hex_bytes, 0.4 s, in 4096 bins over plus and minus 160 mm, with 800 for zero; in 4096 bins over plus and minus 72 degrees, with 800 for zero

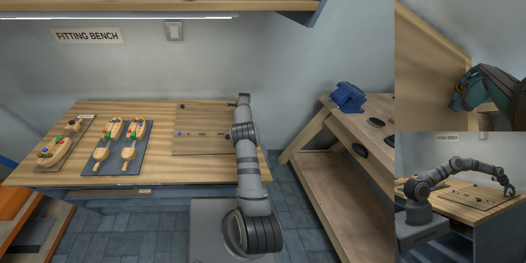R 270 614 686, 0 100 0, 41 0 91, 15, tips 14 20 90, 15 58 91, 5 37 62. Base. Head 0 49. Camera 623, 0 76 65, 100 0 0

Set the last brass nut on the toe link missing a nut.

800800800800800800E917FF8138017FF7BD800800800800800800800800800
